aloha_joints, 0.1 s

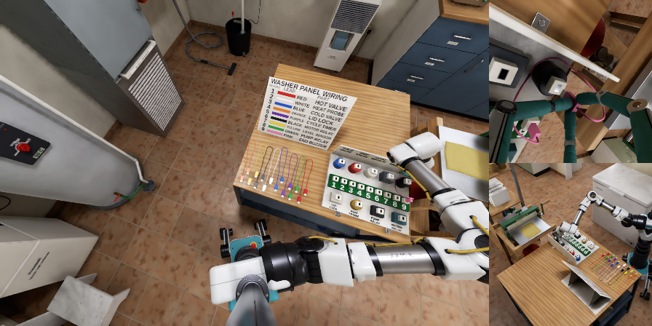R joints 32 120 -47 101 79 -80 120, 271 -862 105, -32 -53 -79, -40 -68 62, 7, tips 0 -4 198, 13 7 199, -10 5 199. Torso joints 194. Base. Head -11 69. Camera 213 -22 886, 35 -6 -93, -19 -98 -1
[0.557, 2.094, -0.817, 1.759, 1.383, -1.392, 2.096, 0.04, 0.000, -0.004, 0.198, 0.013, 0.007, 0.199, -0.010, 0.005, 0.199, 0.194, 0.000, 0.000, 0.000, -0.195, 1.200]

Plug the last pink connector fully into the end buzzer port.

[0.555, 2.094, -0.823, 1.771, 1.371, -1.388, 2.104, 0.04, 0.000, -0.003, 0.197, -0.011, 0.002, 0.190, 0.015, 0.001, 0.189, 0.194, 0.000, 0.000, 0.000, -0.195, 1.200]
